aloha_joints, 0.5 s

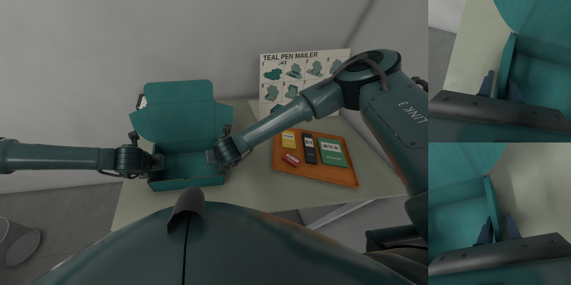R joints 91 19 -127 110 -135 62 -68, 449 -75 32, 47 -1 -88, -1 -100 1, 26. L joints 83 43 -118 117 -143 63 -85, 448 169 36, 47 0 -88, 1 -100 0, 26. Torso joints 441. Base. Head -7 50. Camera 108 -9 545, 64 -8 -77, -12 -99 0
[1.448, 0.754, -2.058, 2.046, -2.495, 1.095, -1.479, 0.24, 1.593, 0.339, -2.222, 1.916, -2.359, 1.083, -1.195, 0.24, 0.441, 0.000, 0.000, 0.000, -0.120, 0.870]

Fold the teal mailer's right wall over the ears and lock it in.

[1.687, 0.918, -1.904, 2.020, -1.791, 1.177, -1.675, 0.27, 1.826, 0.648, -2.198, 2.045, -1.928, 1.047, -1.549, 0.84, 0.446, 0.000, 0.000, 0.000, -0.120, 0.869]
